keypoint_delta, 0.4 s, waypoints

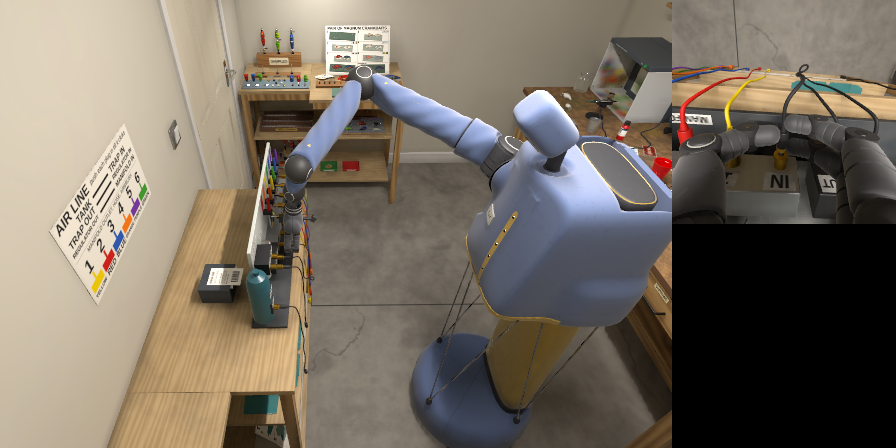R -167 1163 1111, -9 100 -1, 3 -1 -100, 4, tips 0 -16 158, 15 9 160, -15 13 160. Base. Camera 2076, 0 69 73, 100 0 0

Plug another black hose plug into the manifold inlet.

R494499501500501495500501504t500517490i500485491m500485492 B500500500
